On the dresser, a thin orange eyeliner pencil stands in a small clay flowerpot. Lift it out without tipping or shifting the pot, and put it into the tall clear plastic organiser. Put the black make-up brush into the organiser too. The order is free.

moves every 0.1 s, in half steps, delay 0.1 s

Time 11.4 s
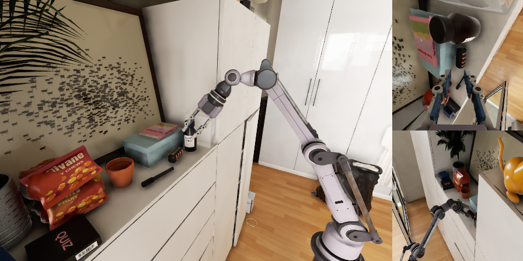C523 R495564402441581504576557468030

R479524472463506497500
R479522472461504496500
R478524470461504496500
R474526472463504494500
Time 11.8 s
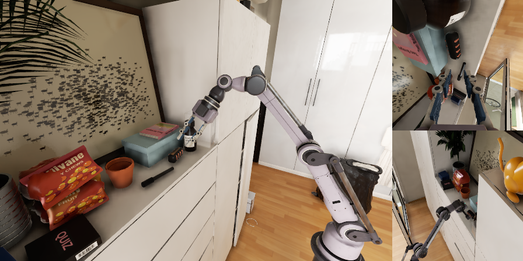C523 R490569395442580483575544450030

R472528474462504492500
R470532474464504490500
R470536474464504490500
R470538477467502490500
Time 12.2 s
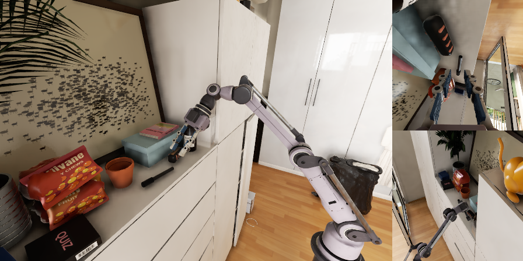C523 R484575389447576463575523438030

R472538481471500488500
R477534483478500489500
R485528490484500491500
R491516495
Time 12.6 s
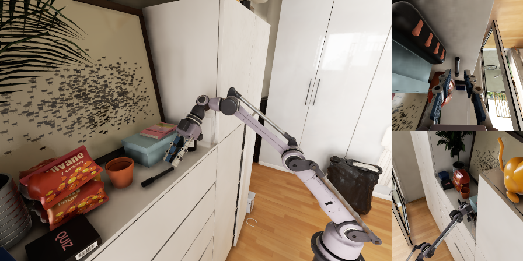C523 R479583385452571449576504435030

hold
hold
hold
R500502500
R496506499
